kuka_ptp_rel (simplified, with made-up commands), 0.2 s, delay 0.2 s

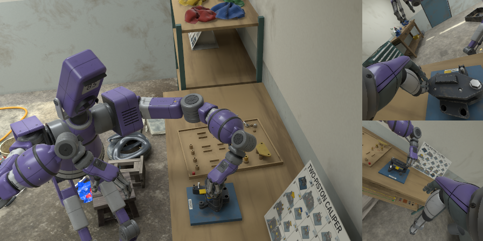R joints 130 42 -65 111 -88 81 -156, 482 -55 1089, 0 1 -100, 67 74 1, 96, tips 15 -12 123, 21 106 124, 4 106 125, -13 107 122. L joints -49 132 76 52 140 -86 -89, 583 301 944, 0 -6 -100, 0 100 -6, 10, tips 17 -34 124, 24 -58 126, 7 -59 126, -11 -43 55. Torso joints 344. Base. Camera 1479 -371 2014, -71 43 -55, 56 83 -7

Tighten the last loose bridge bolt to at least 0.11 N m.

R: PTP_REL {A1 0.02, A2 -0.01, A3 0.00, A4 0.07, A5 -0.01, A6 0.01, A7 0.08}
L: PTP_REL {A1 6.88, A2 -5.89, A3 -6.90, A4 14.08, A5 -12.86, A6 14.64, A7 27.73}
L: GRIP(20.5)
L: SET_thumb({thumb_x -0.4, thumb_y 1.8, thumb_z 0.0})
L: SET_index({index_x -0.9, index_y -6.3, index_z -0.9})
L: SET_middle({middle_x 0.3, middle_y -2.3, middle_z -0.4})
L: SET_ring({ring_x 0.0, ring_y 1.5, ring_z 4.6})
